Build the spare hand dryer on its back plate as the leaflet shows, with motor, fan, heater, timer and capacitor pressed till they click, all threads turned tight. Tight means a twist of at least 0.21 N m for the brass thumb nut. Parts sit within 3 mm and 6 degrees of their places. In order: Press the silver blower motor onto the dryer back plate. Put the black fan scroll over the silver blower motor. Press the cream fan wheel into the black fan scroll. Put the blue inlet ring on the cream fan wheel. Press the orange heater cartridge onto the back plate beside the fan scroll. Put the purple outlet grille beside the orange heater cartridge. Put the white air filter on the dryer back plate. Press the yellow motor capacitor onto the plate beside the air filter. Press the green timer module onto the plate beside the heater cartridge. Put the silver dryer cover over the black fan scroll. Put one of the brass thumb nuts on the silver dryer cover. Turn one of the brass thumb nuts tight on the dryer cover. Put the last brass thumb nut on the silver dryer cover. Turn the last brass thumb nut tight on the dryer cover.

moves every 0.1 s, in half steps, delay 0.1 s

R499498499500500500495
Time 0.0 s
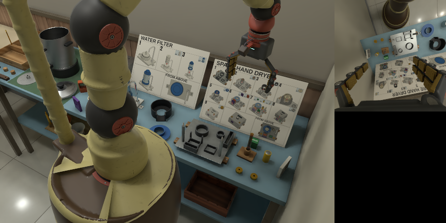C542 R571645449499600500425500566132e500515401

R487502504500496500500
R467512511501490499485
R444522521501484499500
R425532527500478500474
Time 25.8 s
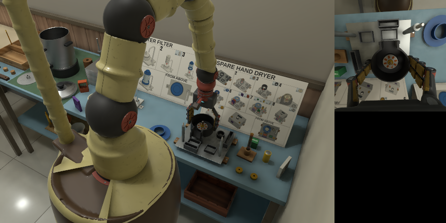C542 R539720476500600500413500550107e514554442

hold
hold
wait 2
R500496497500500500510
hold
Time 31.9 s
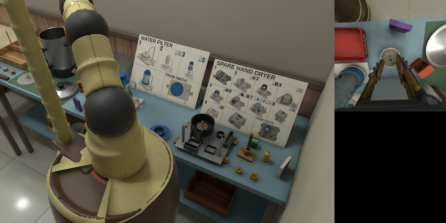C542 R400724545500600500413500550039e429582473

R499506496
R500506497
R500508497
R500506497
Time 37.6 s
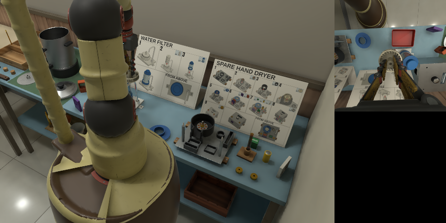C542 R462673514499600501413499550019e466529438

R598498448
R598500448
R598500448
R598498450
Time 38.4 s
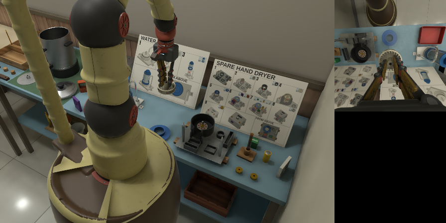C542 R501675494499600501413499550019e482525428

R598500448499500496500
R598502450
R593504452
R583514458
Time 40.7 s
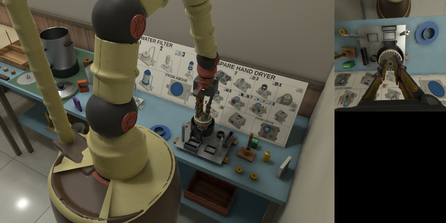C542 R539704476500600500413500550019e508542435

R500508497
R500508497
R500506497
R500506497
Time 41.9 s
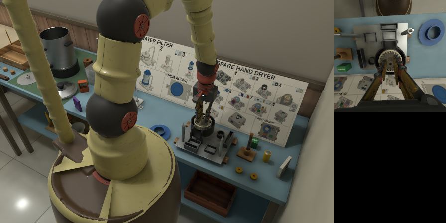C542 R539711476501600500413500550019e511548438

R500508497
R500510497
R499512496
R499518496
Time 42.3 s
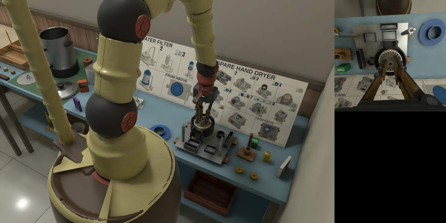C542 R539712476500600501413500550019e512549439

R500522497
R499526496
R500498497
hold
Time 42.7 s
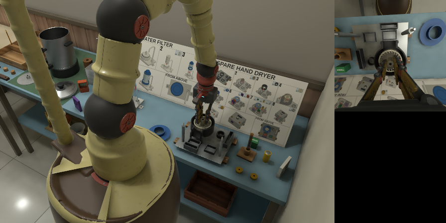C542 R539712476501600501413500550019e512549439

hold
hold
hold
hold
R499496496
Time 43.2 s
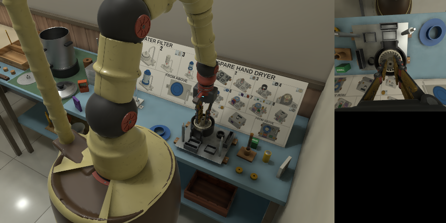C542 R539712476500600500413500549019e511549439

R499494496
hold
hold
R499494496500500500510
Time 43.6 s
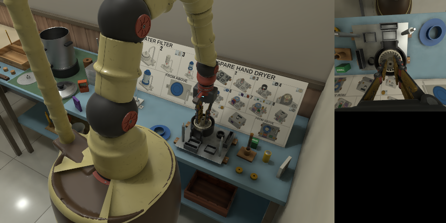C542 R539712476500600500413500549019e511548438

hold
hold
hold
hold
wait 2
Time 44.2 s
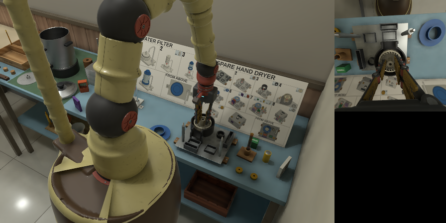C542 R538712475500600500413500550029e511548438

hold
hold
hold
hold
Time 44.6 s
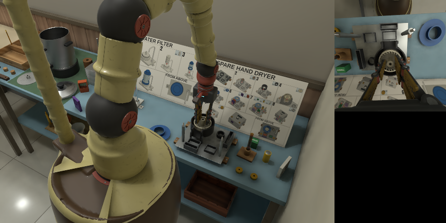C542 R539712476500600500413500550029e511548438

R500474497
R497450497500500500504
R485438498
R466444498500500500513
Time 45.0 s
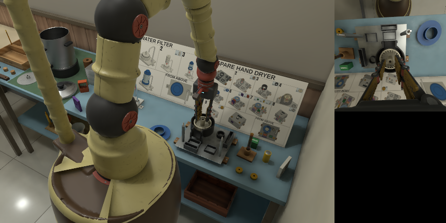C542 R538706476500600500413500550029e509545436

R438464502
R412486506500500503520
R399498507
R398500505500500500514
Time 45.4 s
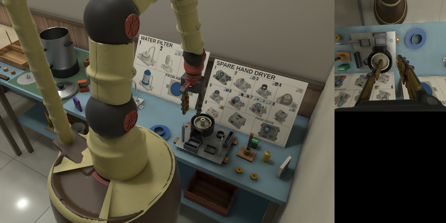C542 R520700477500600500413500550052e497537435

R398502505
R398502503500500503514
R404506503
R412516503503500503509
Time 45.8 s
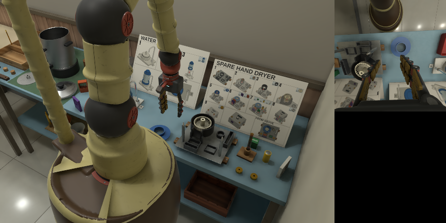C542 R502701478501600500413501550068e488536436

R431536500
R452554500500500503500
R476566500
R490572498
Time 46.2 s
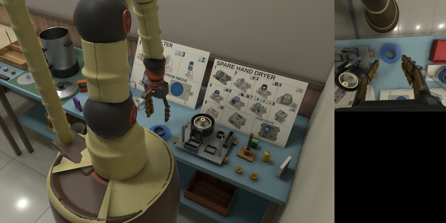C542 R488712479500600499413501550073e481544445

R499564496
R500550497
R499532496
R499518496
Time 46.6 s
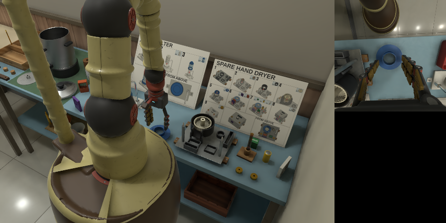C542 R488724479500600499413500550073e482553452

R500506497
hold
hold
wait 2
R501500499
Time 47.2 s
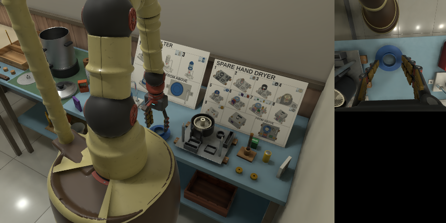C542 R488725479500600500413500550073e482554452

R503504497
R504506496
R504508496
R506508497
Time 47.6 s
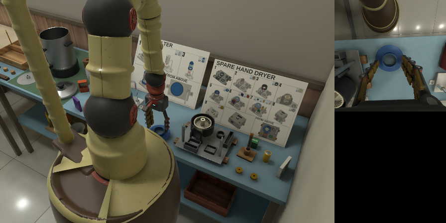C542 R488726479500600500413500550073e483556453

R503508497
R500506497
R500508497
R500508497
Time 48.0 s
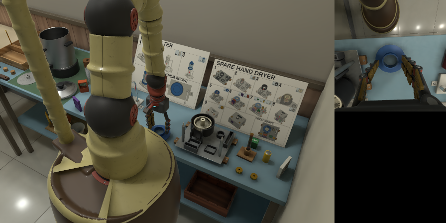C542 R489728479500600500413500550073e484557454

R500508497
R500508497
R500508497
R500504497
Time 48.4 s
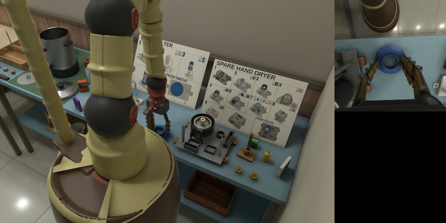C542 R489731479500600500413500550073e484560455

hold
R500496497501500499470
hold
hold
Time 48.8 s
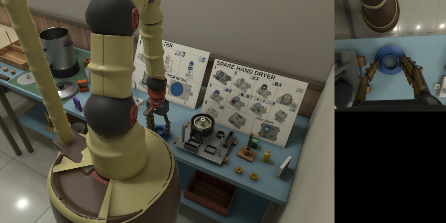C542 R489732479500600500413500550073e484560456

R500498497
hold
hold
hold
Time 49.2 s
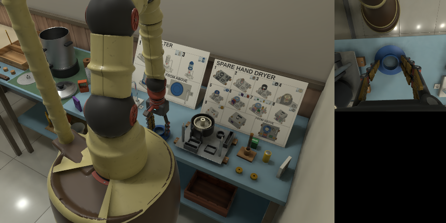C542 R489732479500600500413500550062e484560456

hold
hold
hold
hold
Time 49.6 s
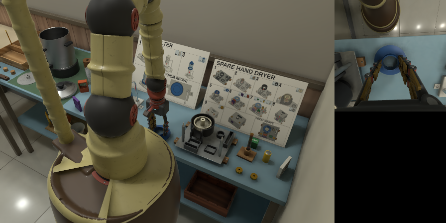C542 R489732479500600500413500550054e484560456

hold
hold
hold
R500472497
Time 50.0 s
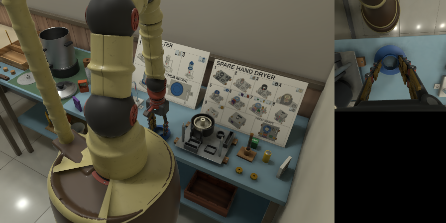C542 R489732479500600500413500550053e484560456

R500444497
R501416499
R499402496499500501500
R500394497
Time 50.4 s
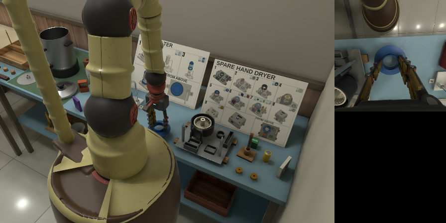C542 R489719479500600501413500549053e482547447

R504394499
R514404498
R529416496
R546432494
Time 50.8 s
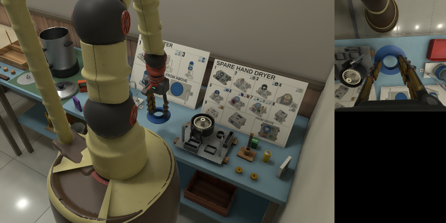C542 R490701479500600501413500549053e480535437

R561448494
R581466492
R595480493
R604490490
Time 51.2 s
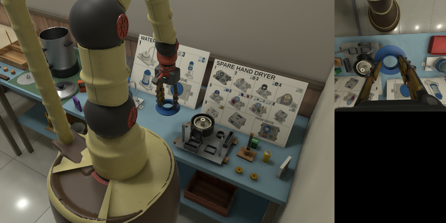C542 R502689478499600501413499549053e485529429

R608494489
R608494489
R603498489
R583516491
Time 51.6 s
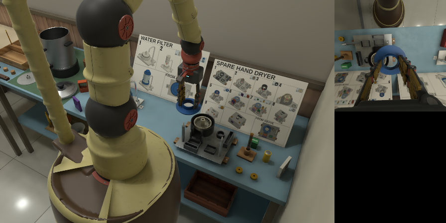C542 R528688477498600501413498549053e499531428

R558532493
R531548496
R513554496500502497500
R502552496
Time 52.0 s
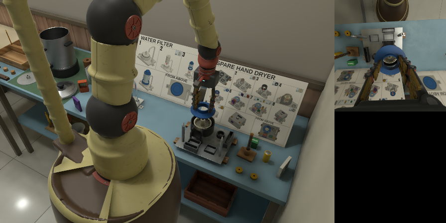C542 R538694476499600500413499550053e505536431

R500542497
R500528497
R499516496
R500504497
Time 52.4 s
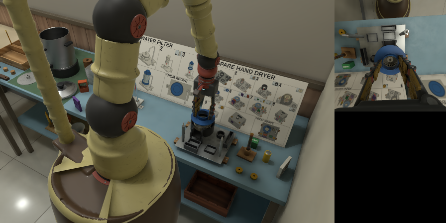C542 R539705476500600500414500550053e509543435

hold
R500498497
hold
hold
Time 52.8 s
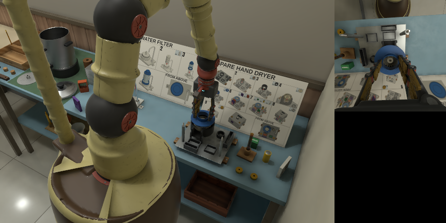C542 R539705476500600500414500550053e509543436

hold
R500498497
R500504497
R500508497
R500508497
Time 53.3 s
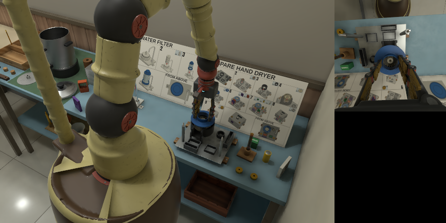C542 R539707476500600500414500550053e510544436

R501508499
R500508497
R500508497
R500506497
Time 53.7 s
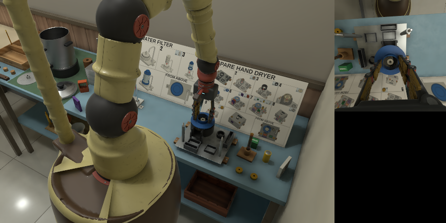C542 R539709476500600500414500550053e510546437

R500508497
R500508497
R500496497
hold
